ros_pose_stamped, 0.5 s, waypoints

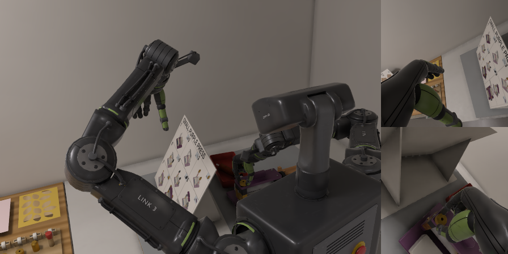R 446 -186 138, 0 1 -100, 100 10 0, 9, tips 13 30 124, 17 64 125, 6 44 63, -10 42 56, -22 42 51. L 456 118 469, 0 0 -100, -100 0 0, 96, tips 15 12 123, 21 -106 124, 4 -106 125, -13 -107 122, -28 -104 102. Base. Camera -400 550 912, 75 -48 -45, -57 -82 -8
right_pose: {position: {x: 0.4460, y: -0.1864, z: 0.1377}, orientation: {x: -0.671, y: -0.741, z: -0.005, w: 0.003}}
right_gripper: {position: 0.0091}
right_thumb: {thumb_x: 0.0132, thumb_y: 0.0300, thumb_z: 0.1238}
right_index: {index_x: 0.0170, index_y: 0.0638, index_z: 0.1249}
right_middle: {middle_x: 0.0063, middle_y: 0.0445, middle_z: 0.0627}
right_ring: {ring_x: -0.0097, ring_y: 0.0421, ring_z: 0.0562}
right_little: {little_x: -0.0220, little_y: 0.0416, little_z: 0.0512}
left_pose: {position: {x: 0.4556, y: 0.1179, z: 0.4693}, orientation: {x: 0.707, y: -0.707, z: -0.001, w: 0.000}}
left_gripper: {position: 0.0960}
left_thumb: {thumb_x: 0.0150, thumb_y: 0.0120, thumb_z: 0.1231}
left_index: {index_x: 0.0211, index_y: -0.1056, index_z: 0.1242}
left_middle: {middle_x: 0.0040, middle_y: -0.1062, middle_z: 0.1253}
left_ring: {ring_x: -0.0125, ring_y: -0.1069, ring_z: 0.1215}
left_little: {little_x: -0.0281, little_y: -0.1044, little_z: 0.1022}
base: {forward: 0.0000, left: 0.0000, turn_left: 0.000}

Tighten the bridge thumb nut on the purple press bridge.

right_pose: {position: {x: 0.4458, y: -0.1864, z: 0.1403}, orientation: {x: -0.673, y: -0.740, z: -0.004, w: 0.004}}
right_gripper: {position: 0.0190}
right_thumb: {thumb_x: 0.0135, thumb_y: 0.0216, thumb_z: 0.1242}
right_index: {index_x: 0.0169, index_y: 0.0712, index_z: 0.1254}
right_middle: {middle_x: 0.0063, middle_y: 0.0445, middle_z: 0.0647}
right_ring: {ring_x: -0.0101, ring_y: 0.0420, ring_z: 0.0573}
right_little: {little_x: -0.0214, little_y: 0.0408, little_z: 0.0518}
left_pose: {position: {x: 0.4557, y: 0.1178, z: 0.4692}, orientation: {x: 0.707, y: -0.707, z: -0.001, w: 0.001}}
